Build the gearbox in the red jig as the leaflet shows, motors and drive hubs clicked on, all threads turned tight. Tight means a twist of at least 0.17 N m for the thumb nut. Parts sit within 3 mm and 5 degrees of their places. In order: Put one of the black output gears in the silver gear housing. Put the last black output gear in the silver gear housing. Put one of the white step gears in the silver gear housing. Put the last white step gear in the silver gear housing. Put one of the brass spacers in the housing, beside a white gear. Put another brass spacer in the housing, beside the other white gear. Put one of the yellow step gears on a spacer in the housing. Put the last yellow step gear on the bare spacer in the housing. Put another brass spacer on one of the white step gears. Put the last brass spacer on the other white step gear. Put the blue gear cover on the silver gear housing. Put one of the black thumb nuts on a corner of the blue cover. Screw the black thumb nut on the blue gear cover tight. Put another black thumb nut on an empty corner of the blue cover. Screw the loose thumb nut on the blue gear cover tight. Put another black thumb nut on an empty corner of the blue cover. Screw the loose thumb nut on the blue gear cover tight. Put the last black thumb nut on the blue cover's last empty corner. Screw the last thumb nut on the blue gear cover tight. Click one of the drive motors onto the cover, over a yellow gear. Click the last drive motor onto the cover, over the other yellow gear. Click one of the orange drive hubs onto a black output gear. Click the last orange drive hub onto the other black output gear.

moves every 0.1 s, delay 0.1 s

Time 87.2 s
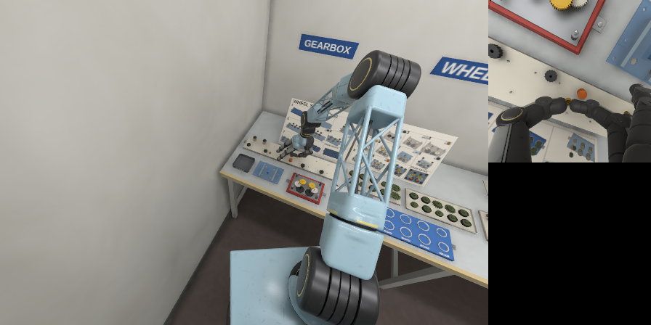C551 R577719438497600501400497506003t500484658i530611667m500510659r470611668e583560365

R519500441499504500500
R519500440499504500500
R519500441499504500500
R517500443499504500500
R515500450499504501500
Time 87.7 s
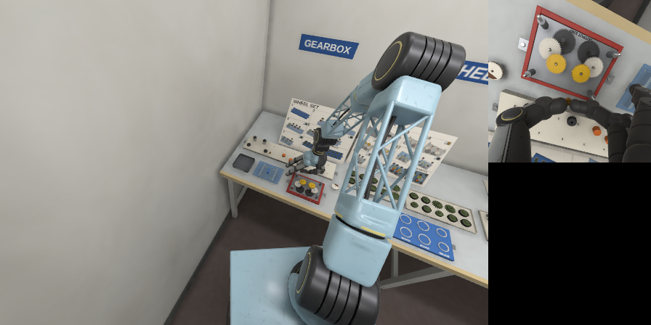C551 R587719408497600501401497514003t500484658i530610668m500510659r470611668e587548353

R513502458499503501500
R509504472499502500500
R505506483
R502506493
R501505497
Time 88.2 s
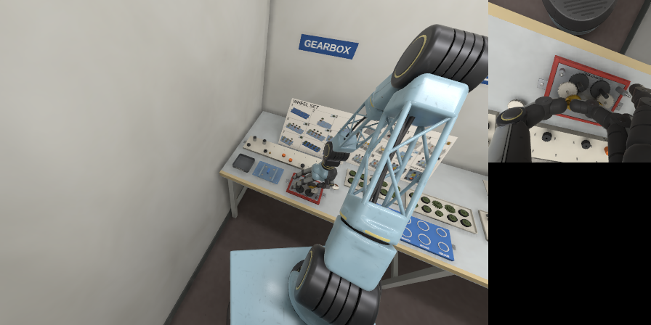C551 R592720389497600501402496518003t500484658i530610668m500510659r470611668e592543347

hold
hold
hold
hold
R500503500
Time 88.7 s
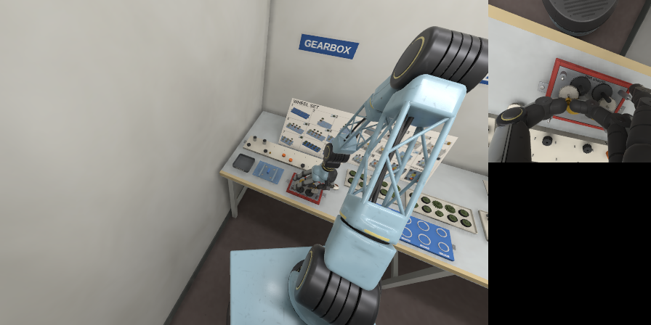C551 R593721388497600500402497518003t500484658i530610668m500510659r470611668e592544348

R499506499
R499508499
R499508500
R500507500
R500505500
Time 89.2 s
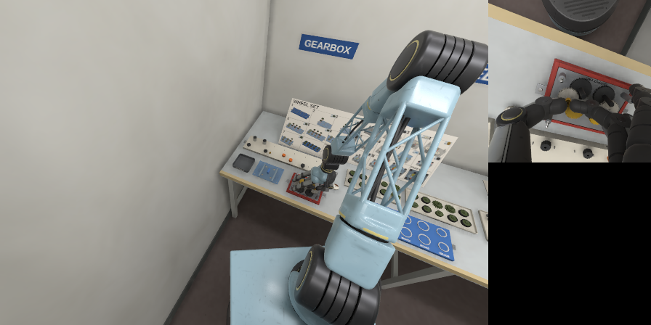C551 R592725388497600500402497518003t500484658i530610668m500510659r470611668e592546350

hold
hold
hold
Rt500501500m500499500
R500501500t500499500m500499500
Rm500501500
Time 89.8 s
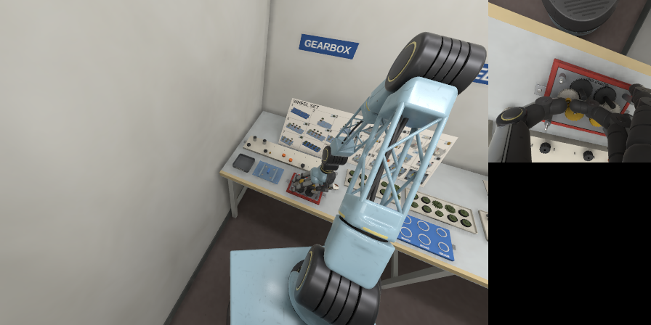C551 R592726388497600500402497518003t500484658i530610668m500510660r470611668e592547351

hold
Rt500498500m500502500
R500499500t500498500m500502500
R500494500t500495500i500501499m500506500r500501499
R500489500t500492500i500508495m500510500r500507495
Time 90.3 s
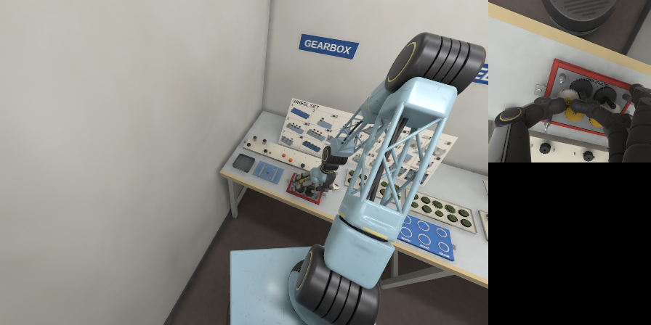C551 R592726388497600500402497518007t500482658i530610668m500512659r470611668e592548351

R497487504500498500500t500494500i500510494r500510492
R492489510500495500500t500497500i500511492r500511492
R484493521500490500500i500507494m500503501r500508494
R476496531500485500500r500505496
R469499541500480500500i500503497
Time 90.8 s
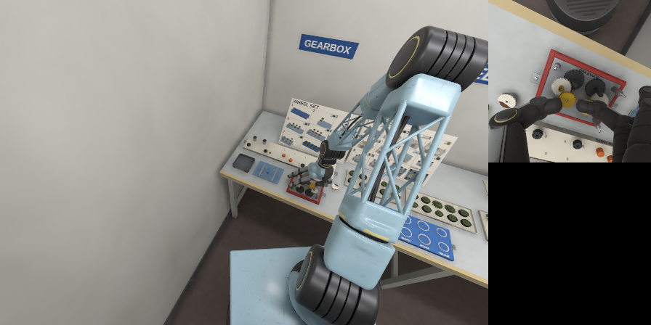C551 R588720394497600500400497508022t500476657i530622659m500521660r470623658e590545349

R464500547500476500500
R461501549500475500500r500501499e485517521
R461500550500475500500e486519521
R461500551501475501500e488521521
R462500551501475501500e489523521
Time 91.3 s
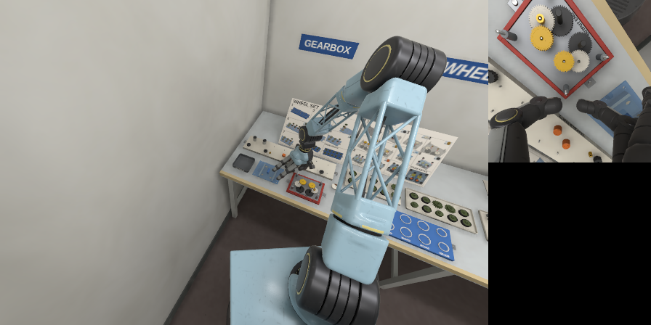C551 R569720418497600498406497466023t500476658i530624657m500522660r470624657e584552359

R462501550501475500500e489526522
R461500550501475500500e489528522
R461500550501476500500
R463500548501477500500
R467502542501479500500
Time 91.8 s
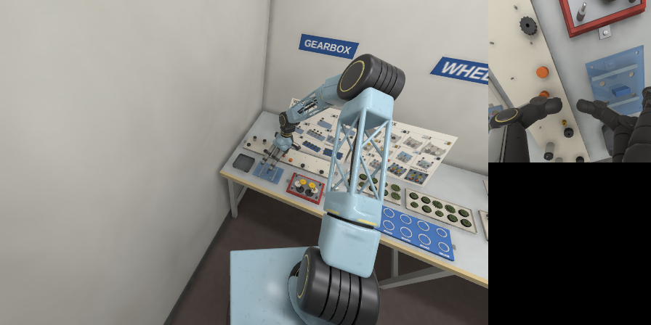C551 R550720444498600497430496429023t500476658i530624657m500522660r470624657e578566370

R473503534501483500500
R482504523501488500500
R489505514501493500500
R495505507501497500500
R498504503
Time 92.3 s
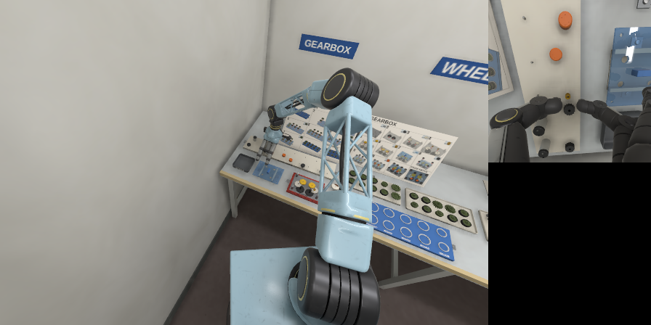C551 R539722457498600497449496414023t500476658i530624657m500522660r470624657e573578377

R499503501
R500501500500500500500
hold
hold
R499505500500500501500t500502500m500498500
R499510499t500505500m500495500
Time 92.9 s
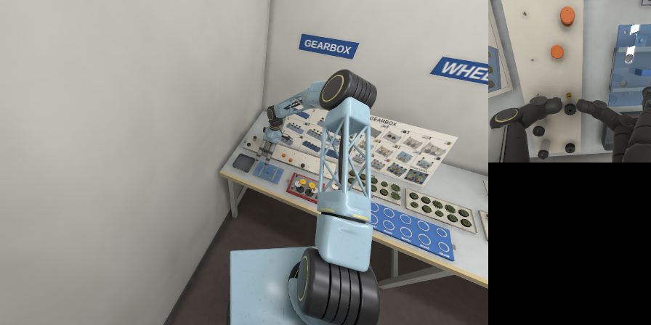C551 R539723458498600497449497414023t500476658i530624657m500522660r470624657e572579378

R499514499
R499513500t500504500m500495500
R499510500t500503500m500495500
R500507500t500503500m500495500
Rt500503500m500495500
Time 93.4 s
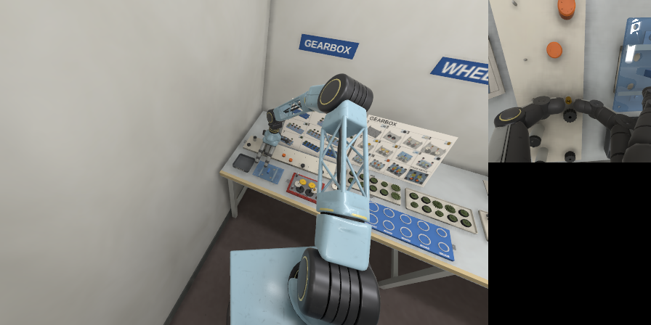C551 R538729458498600497449496414012t500481658i530624657m500516660r470624657e572583380

R500501500t500504500m500495500
Rt500504500m500495500
Rt500499500m500499500
R500500499500499500500t500501499i500497503m500497498r500497503
R500500499i500495504r500493506
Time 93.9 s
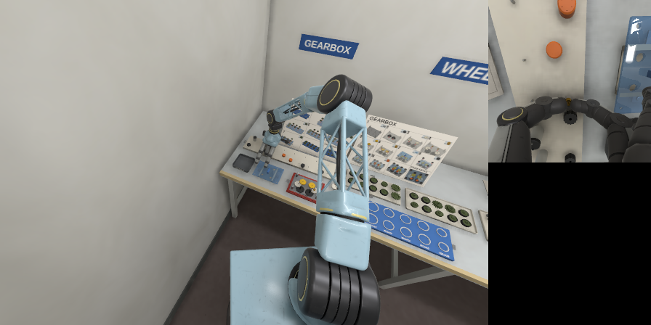C551 R538729458498600497449496414005t500483658i530624657m500511661r470624657e572584380

R500494500t500503499i500494505m500496498
R501487499i500493506
R504478493i500494504r500495503
R510473483i500494505r500495503
R518477469i500494504r500495504
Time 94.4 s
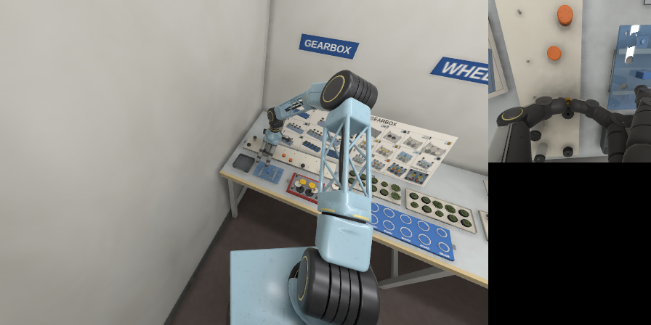C551 R539723456498600497450496414003t500484658i530615664m500510660r470616664e573580378

R526487455
R530496447r500497502
R532498444
R532499443
R532499443
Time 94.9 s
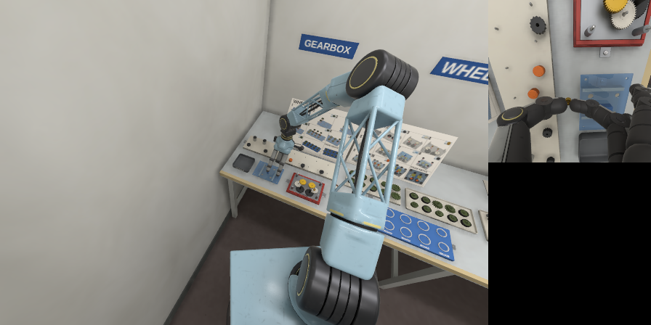C551 R553719431498600498450497414003t500484658i530611668m500510660r470610668e582562367

R532500443
R531500445
R528500450
R525501457
R517504470
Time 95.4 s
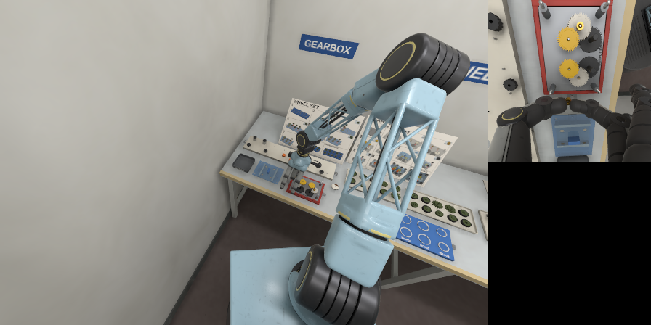C551 R568719404498600498450497414003t500484658i530611668m500510660r470610668e590550354

R510506481
R505506492
R502505497
hold
hold
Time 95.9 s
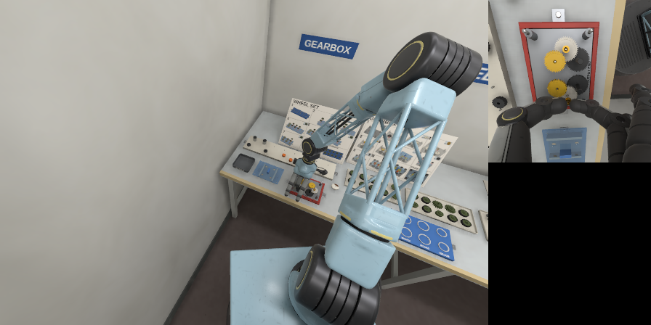C551 R573721397498600497450496414003t500484658i530611668m500510660r470610668e593549352

hold
hold
R500504500
R501507501
R501508501
R500506500
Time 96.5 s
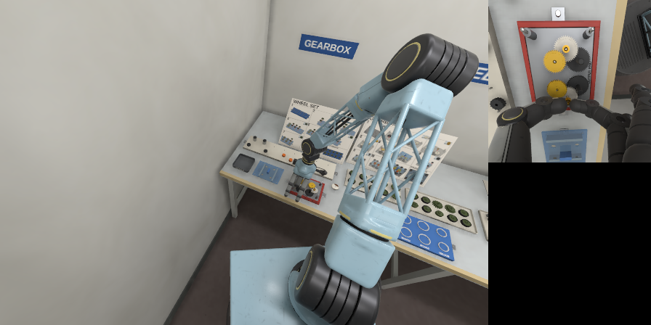C551 R573722397498600497450496414003t500484658i530611668m500510660r470610668e593550353

hold
hold
hold
R500501500t500501499m500498499
Rt500500499m500499500
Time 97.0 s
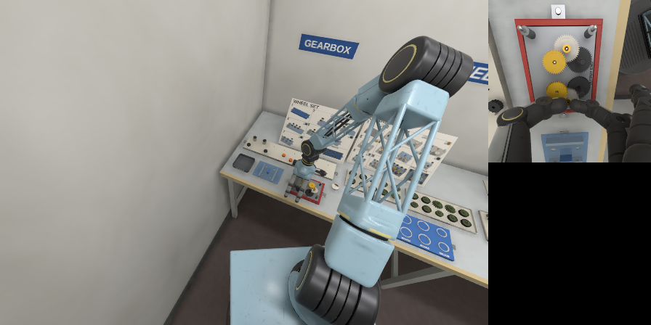C551 R573724397498600497450496414003t500484658i530611668m500510660r470610668e592551354

Rt500499500m500501500
hold
Rt500498500m500502500
R500499500t500495500i500507495m500507500r500507495
R500494500t500492500i500510493m500510500r500510493
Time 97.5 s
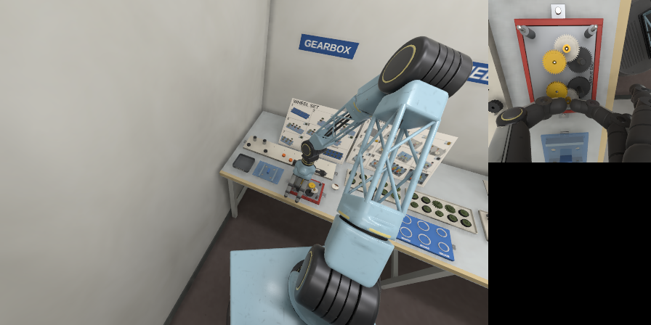C551 R573725397498600497450496414005t500483658i530611668m500511660r470610668e592551354

R499489500500501500500t500490501i500511492m500512500r500511492
R496486502500505500500t500492500i500508494m500509500r500508494
R490488505500511500500t500496500i500505496r500505496
R480492512500520499500
R472495517500529499500i500501499r500501499
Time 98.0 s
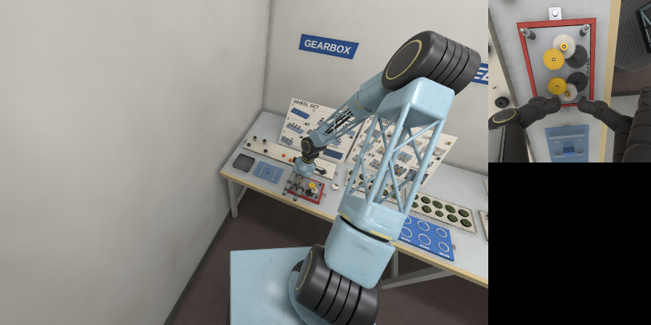C551 R571720398497600497443496418027t500473658i530624658m500524660r470624658e591548352

R466498520500536499500
R464499521500539500500
R463500521500539500500i500502498r500502498
R463500521500539499500
R463500522500539499500
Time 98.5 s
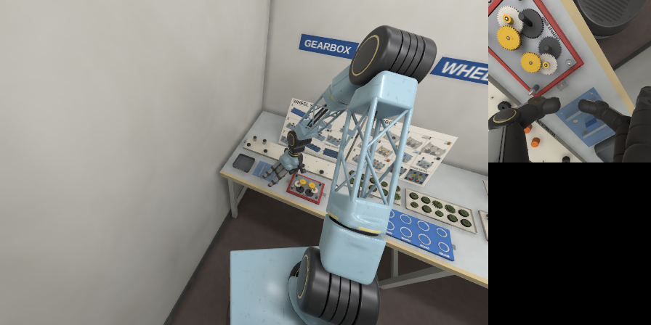C551 R554719408497600499406497466028t500473658i530623659m500524660r470623659e572547359

R463500522500538499500
R466501519500535500500
R471501517501531500500
R479502512501522500500
R486503508500514499500
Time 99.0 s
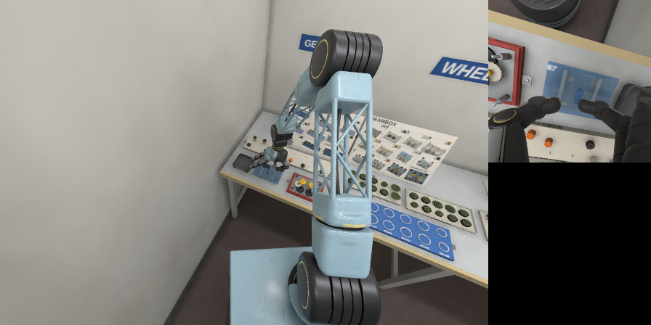C551 R537719418497600500405497530028t500473658i530623659m500524660r470623659e551549363

R494504503500507500500
R497503502500503500500
R500502500
hold
hold
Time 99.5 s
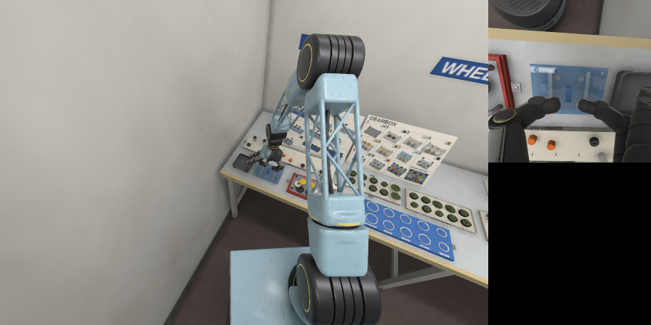C551 R532720421498600501410498544028t500473658i530623659m500524660r470623659e545551365

hold
R500506499t500502500i500502498m500498500r500502498
R500512499501499500500t500505500m500495500
R500516499t500505500m500495500
R500515500t500504500m500495500
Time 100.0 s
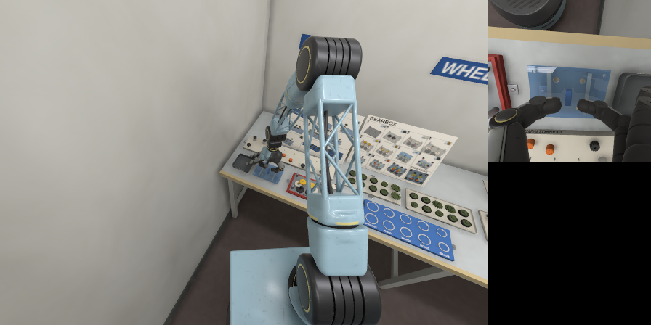C551 R533723420498600501410498543025t500474658i530623659m500523660r470623659e545552366

R500512499t500503500m500495500
R500508500t500503500m500495500
Rt500503500m500495500
Rt500504500m500495500
Rt500504500m500495500
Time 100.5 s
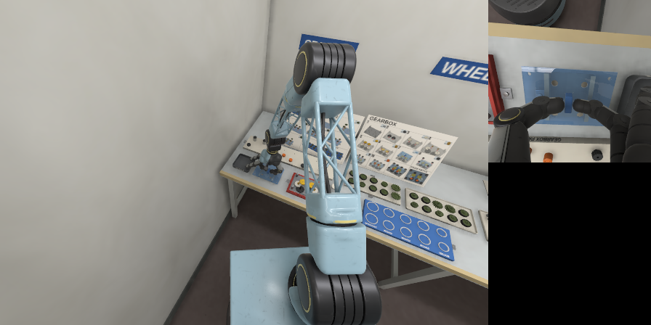C551 R532728420498600501410497543012t500480658i530622659m500515660r470622659e544556369

Rt500501500m500495500
Rt500501498i500502498m500498498r500502498
Rt500502497i500499501m500495496r500499501
R500495500t500504497i500495504m500493495r500495504
R501488499i500492507r500492507
R504477498t500505498i500491507m500493497r500491507e502483488
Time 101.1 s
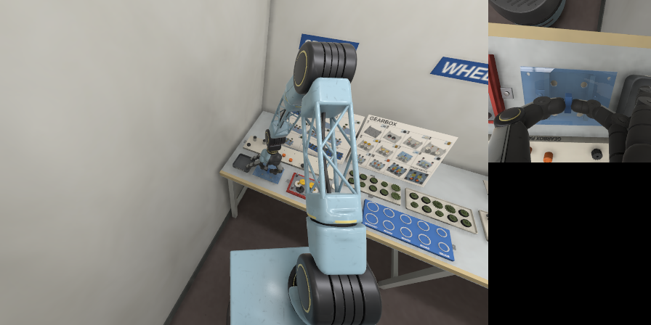C551 R532727420498600502410497543008t500481657i530619662m500512659r470619662e544556368

R509470496i500492506r500492506e506477483
R520471491i500492505r500492505e515476482
R532478485e523480483
R544488479i500495503m500492496r500495503e530485486
R550496475i500493504r500494504e535490488
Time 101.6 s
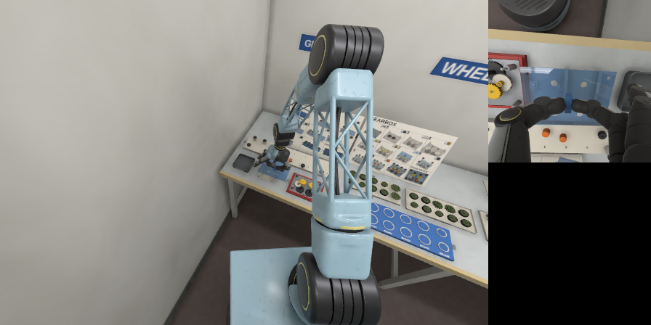C551 R542715415498600502410497543007t500482658i530607670m500512660r470607670e550545361

R554500474i500493504r500493504e537492489
R554500474r500495502e537494488
R553499475e537494486
R551499474i500497501r500498501e536496486
R545501478r500495502e531498488
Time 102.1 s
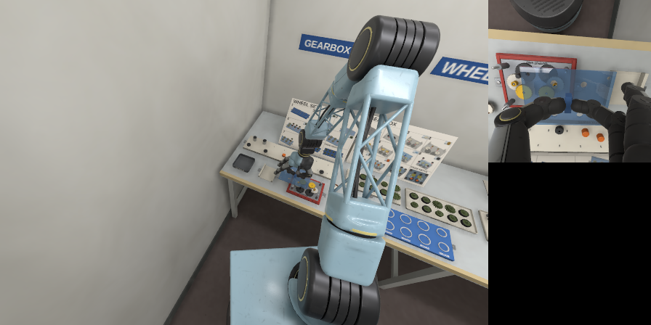C551 R569714402498600502410497543007t500482658i530600674m500512660r470600674e569541354

R536502482e525500491
R524504488i500497501e517502496
R514505493e509503500
R506506497e503504503
R502504499e500504503
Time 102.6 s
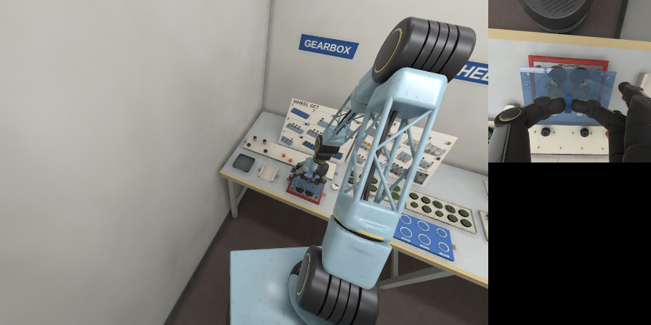C551 R583716395498600502410497543007t500482658i530596676m500512660r470595676e581541350

R500502500e499502502
R500500500e499501501
Re499500500
hold
R500500500
R499503500
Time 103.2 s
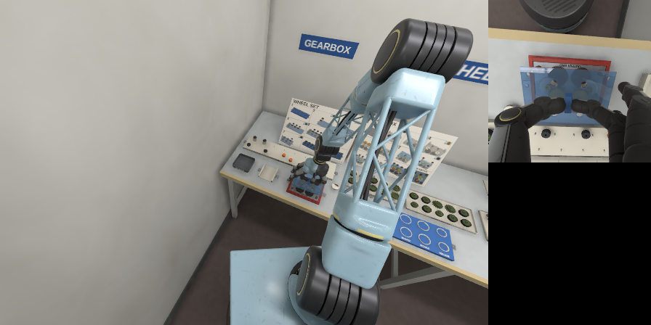C551 R584717395498600502410498543007t500482658i530595676m500512660r470595676e581541351

R498507500499501501500
R499510499
R500510500
R500508500
R500505500
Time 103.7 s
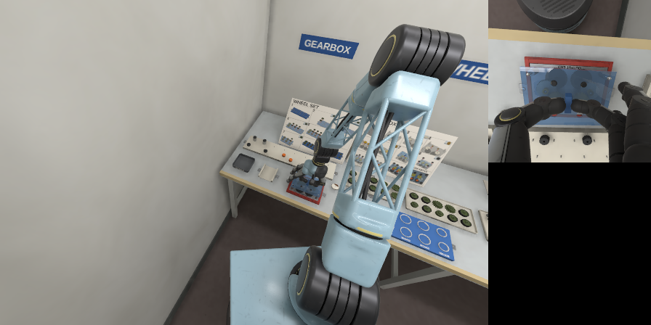C551 R583721395497600501410497544007t500482658i530595676m500512660r470595676e582544353

R500502500
hold
hold
R500500500t500502499m500496498
R500501500t500499500m500499500
Rm500501500
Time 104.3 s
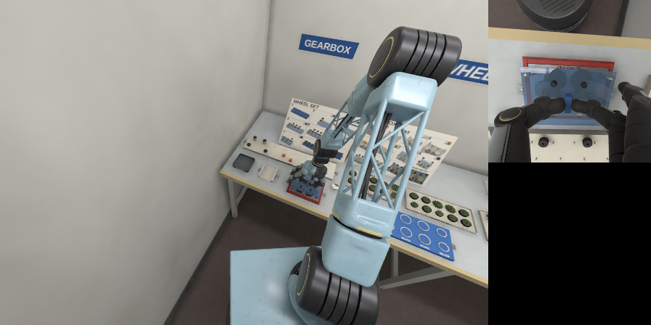C551 R583722395497600501410497544008t500481658i530595676m500512660r470595676e582546354

Rt500499500
Rt500499500m500501500
R500499500t500499500m500501500
R500495500t500495500i500502499m500506500r500502499
R501491500t500491500i500515492m500511500r500515492
R503488502500502500500t500489500i500520488m500513500r500517491
R506489505500506500500t500489501i500520488m500512500r500517490
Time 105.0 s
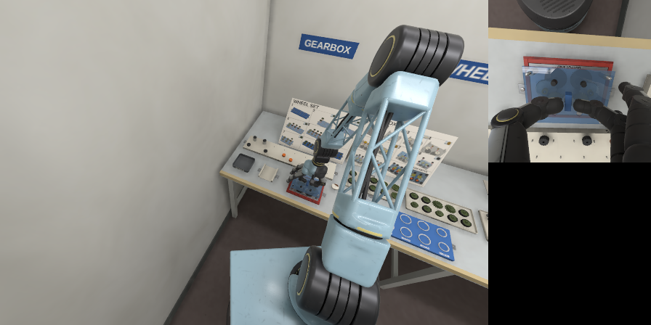C551 R583721395497600501410497544019t500476658i530599674m500518660r470598675e582544353

R514492512500513500500t500493501i500516489m500508500r500515489
R523495519500520500500t500497501i500511492r500513490
R532498527500527500500t500500499i500506495r500510492e503509507
R537500532500532500500t500501499
R539501534500535500500
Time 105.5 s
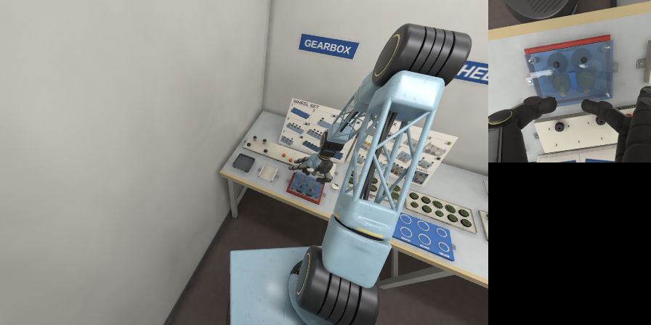C551 R592717403497600502425497566040t500467658i530623659m500530660r470622659e583544353

R538501533501534500500i500501499
R532505528501528500500r500501499
R524509521501521499500
R514512513501513499500
R506512506501506499500i500502498
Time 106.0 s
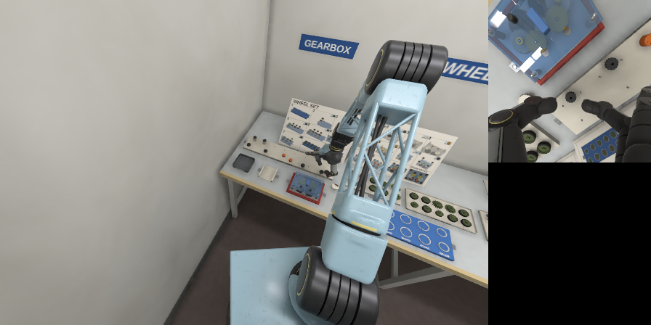C551 R610719418498600503470497595040t500468657i530623659m500530660r470624657e585553359

R503509501
R501505501
R500502500500500500500
Ri500503497
hold
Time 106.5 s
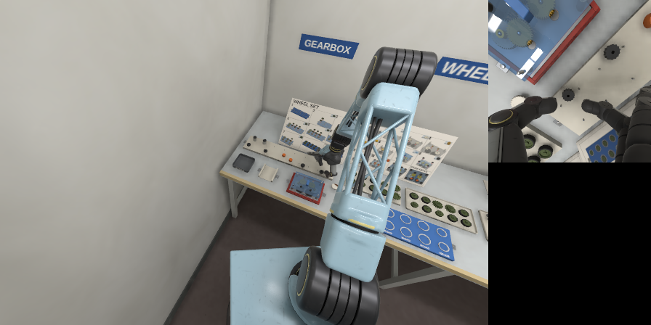C551 R611723420499600503475496597040t500468657i530623659m500530660r470625657e585557362

R500500500
R500501500t500502501i500502498m500498500
R500505500t500505501m500495500
R499510500t500505500
R499514500t500505500m500495500
R499514500m500495500
R499511499m500495500
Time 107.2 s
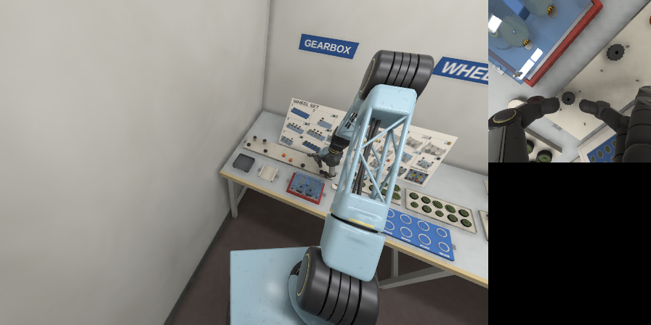C551 R611726420499600503475496597031t500472658i530622660m500526660r470625657e586559363

R500507499t500503500m500495500
R500503500t500503500m500495500
Rt500504500m500495500
Rt500500499m500499499
Rt500501498i500501499m500498498r500496504
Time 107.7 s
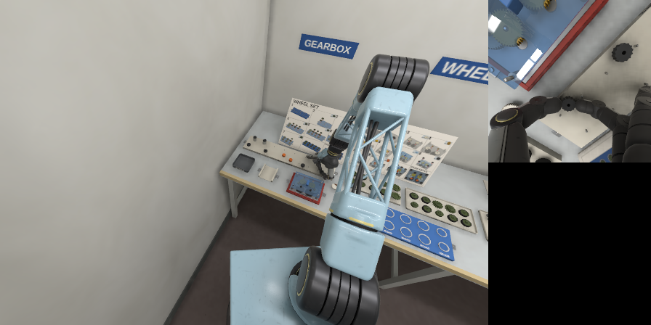C551 R611730420499600503475496597021t500475659i530621660m500519660r470625657e587562365

Ri500499501r500494505
R500499500t500502499i500497502m500496499r500493506
R500494500i500497502r500494505
R500487499r500493505
R499476496i500495504
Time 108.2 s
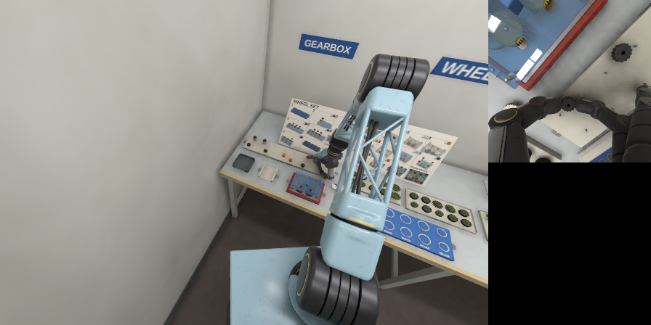C551 R611729420499600503475496597021t500475657i530618663m500519660r470618662e586561364

R497469490i500494504
R493470477r500497502
R489479465
R487490460
R487499462
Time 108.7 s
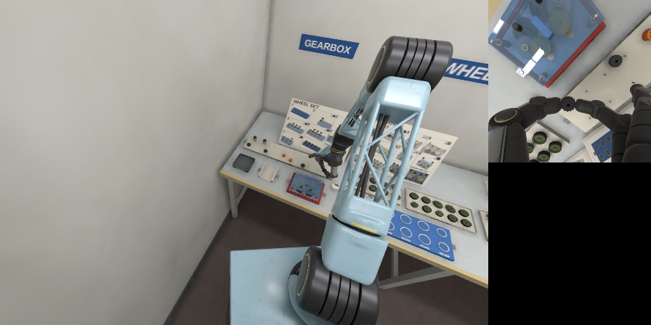C551 R609717413499600504475496597021t500475658i530611667m500519660r470612667e584548356

R490504471
R494505483i500499501
R497505492
R499505497
R500503500
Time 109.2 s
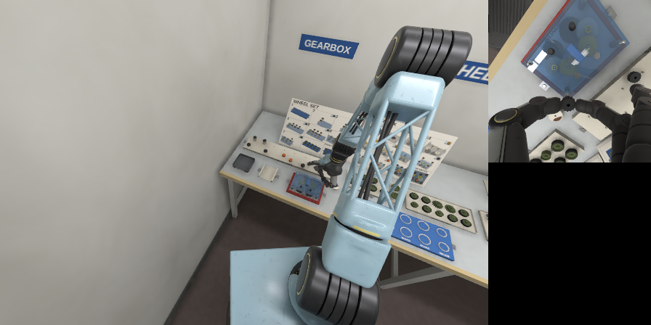C551 R604717399499600504475496597021t500475658i530611667m500519660r470611668e584544352

hold
hold
hold
R499503500
R499506499
R499508499
